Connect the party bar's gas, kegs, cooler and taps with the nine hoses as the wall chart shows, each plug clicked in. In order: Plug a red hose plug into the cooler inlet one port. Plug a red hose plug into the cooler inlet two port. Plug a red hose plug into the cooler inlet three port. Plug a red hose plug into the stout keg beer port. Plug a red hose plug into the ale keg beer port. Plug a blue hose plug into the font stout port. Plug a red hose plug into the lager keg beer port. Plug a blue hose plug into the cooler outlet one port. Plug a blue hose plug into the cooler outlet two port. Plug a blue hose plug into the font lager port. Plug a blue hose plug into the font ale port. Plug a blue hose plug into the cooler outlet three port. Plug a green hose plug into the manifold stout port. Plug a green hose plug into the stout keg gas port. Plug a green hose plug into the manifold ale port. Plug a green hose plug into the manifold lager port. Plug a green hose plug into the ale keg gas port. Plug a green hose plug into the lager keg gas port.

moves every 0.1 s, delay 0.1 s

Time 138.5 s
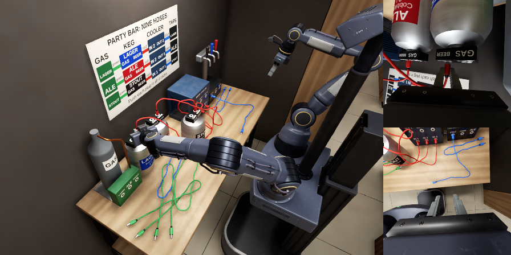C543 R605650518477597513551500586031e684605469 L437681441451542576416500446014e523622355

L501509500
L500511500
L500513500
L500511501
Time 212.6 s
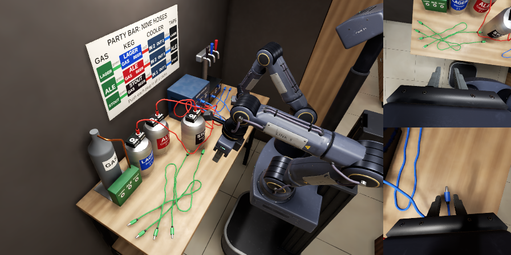C543 R579737553506591542599500486031e589613496 L523649376477597512546500589031e605604333

R501505500
R501505499
R501505499
R501504499
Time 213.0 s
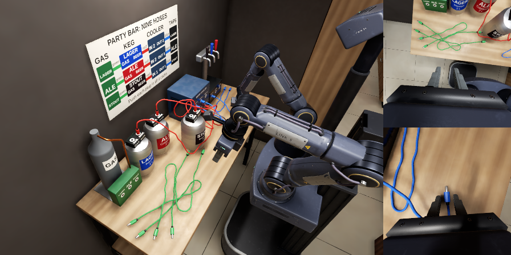C543 R579739553506591542599500486031e586616496 L523649376477597512546500589031e605604333

hold
R500499500
R500499500500499500469
hold
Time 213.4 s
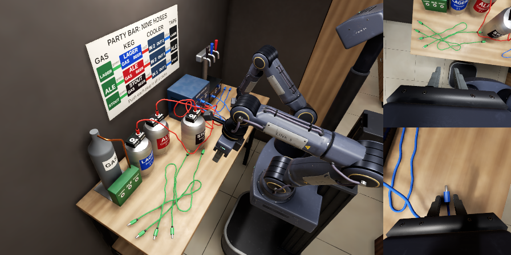C543 R579740553506591542599500486031e585617496 L523649376477597512546500589031e605604333

R501499500500500500500
hold
hold
hold
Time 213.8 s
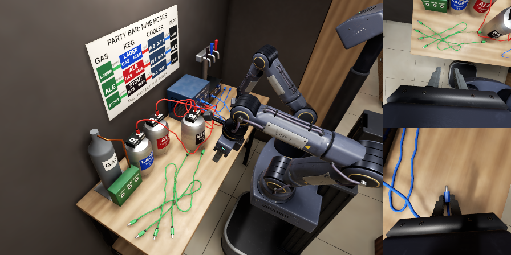C543 R579740553506591542599500486015e585616496 L523649376477597512546500589031e605604333

hold
hold
R501490499
R501478500e524482502
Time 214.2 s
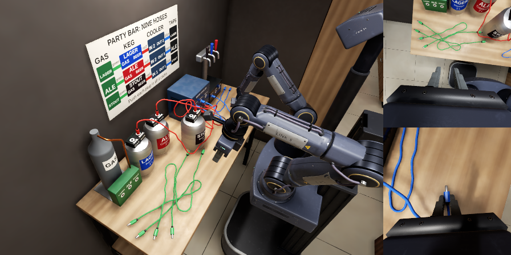C543 R579739553506591542599500486014e587615496 L523649376477597512546500589031e605604333

R500468501500497500500e536476503
R500464503500493500500e541475502
R497463509501488499500e543478503
R493463515502483499500
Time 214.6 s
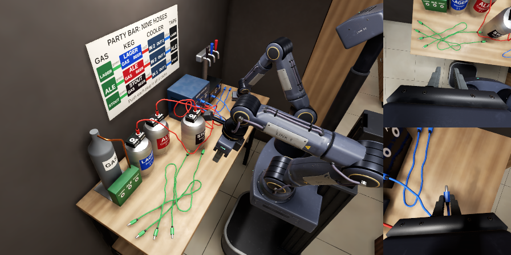C543 R578726554503590543600500494014e599607497 L523649375477597512546500589031e605604333

R490469519502482499500
R487475522502481500500
R486483523502481500500
R485490522502481500500
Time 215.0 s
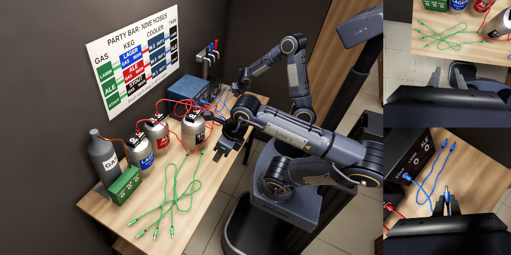C543 R573713564490589544597499525014e616603502 L523649376477597512546500589031e605604333

R484496521501481500500
R484501520501481500500
R485507520500481500500
R486511518500481500500
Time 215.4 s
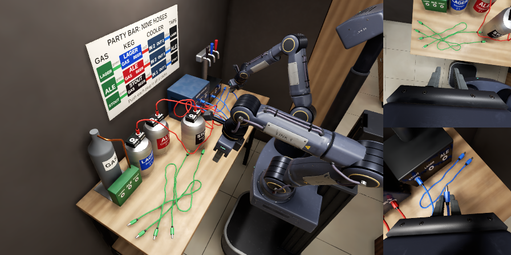C543 R567713572480589542588498547014e619606508 L523649376477597512546500589031e605604333

R488514516499481501500
R490517514499480501500
R493519512499481500500
R495520510499481500500
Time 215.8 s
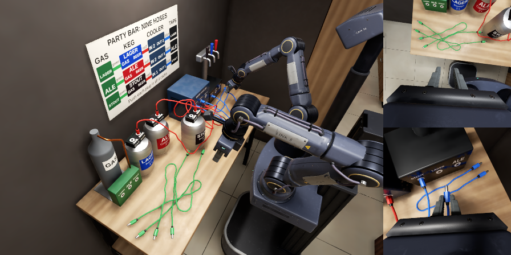C543 R561721579468589532569499573014e625617523 L523649376477597512546500589031e605604333

R496517507499482500500
R496513505499484500500
R493507504499490500500
R491502505500496500500
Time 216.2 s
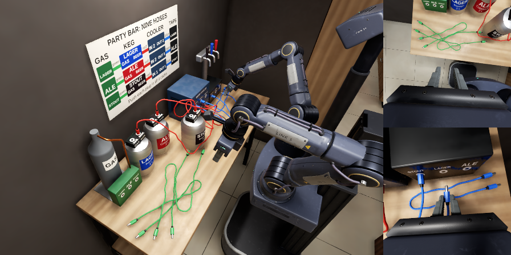C543 R559727582462590522551500586014e630627532 L523649376477597512546500589031e605604333

R493499503
hold
hold
hold
hold
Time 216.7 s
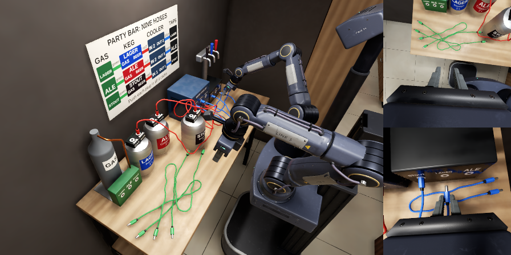C543 R557727583462590522551500586014e629628533 L523649376477597512546500589031e605604333

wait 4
R500498499
hold
R500499499
hold
hold
hold
R498499500500499500500
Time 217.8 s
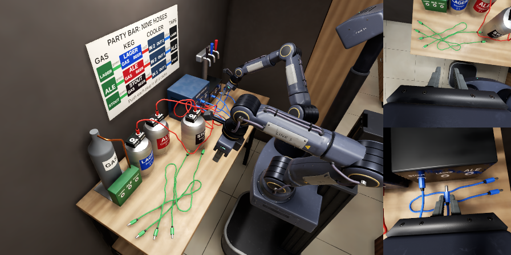C543 R556727583462590522551500586014e629628532 L523649376477597512546500589031e605604333

R496499502
R495499502
R495499502
R496499502
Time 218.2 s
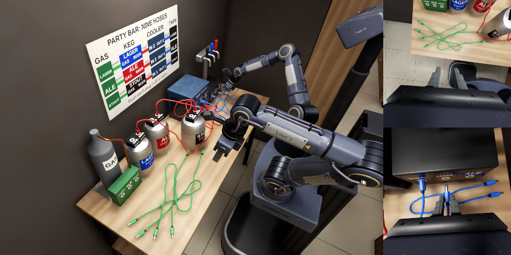C543 R554727584462590522550500587014e628629533 L523649376477597512546500589031e605604333

R496499502500500501500
R495499502
R496499502
R496499502
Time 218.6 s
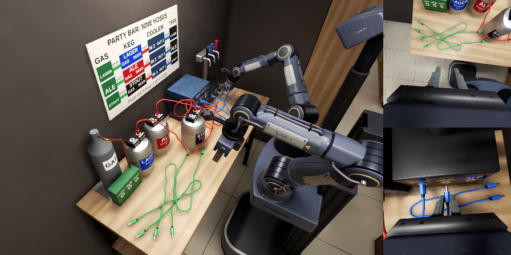C543 R552728586461590522550501587014e626630534 L523649376477597512546500589031e605604333

R496499502
R495499502
R495499502
R495498502
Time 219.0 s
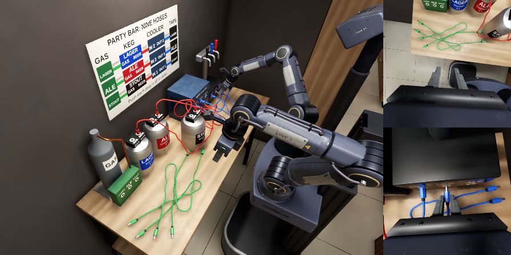C543 R550728587461590522550501587014e625631534 L523649376477597512546500589031e605604333

R495498502
R494499503
R494499503
R494499503
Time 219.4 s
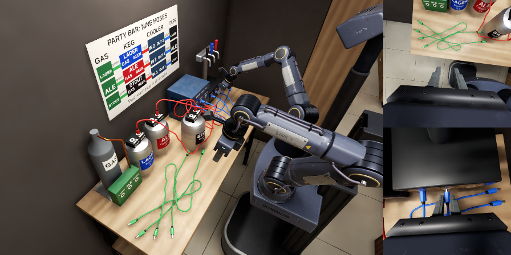C543 R549728588462590521550501587014e624633535 L523649376477597512546500589031e605604333

R492499504
R491500505
R490500505
R491500505502500502500
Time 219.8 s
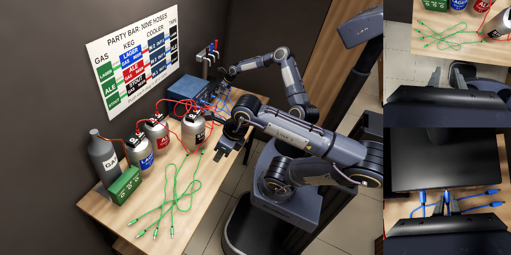C543 R548728588463590521550501587014e622634535 L523649375477597512546500589031e605604333

hold
hold
R497499501
R499499499
R501499498
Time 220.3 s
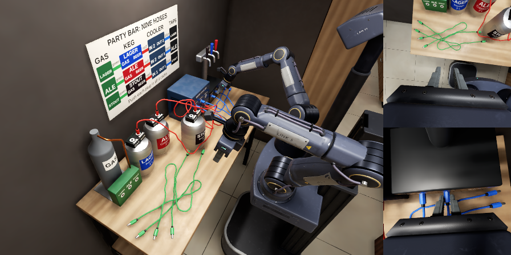C543 R547728589462590522550500587014e622634535 L523649376477597512546500589031e605604333

R501499498
R501499498
hold
hold
R501499498500499500517
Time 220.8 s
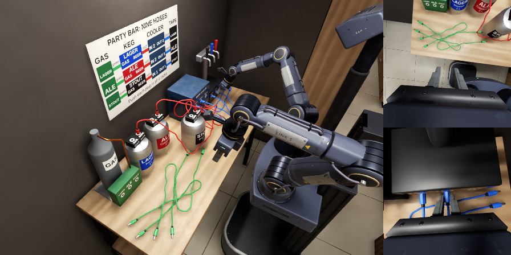C543 R547728588461589522550500587014e623633535 L523649376477597512546500589031e605604333

hold
hold
hold
hold
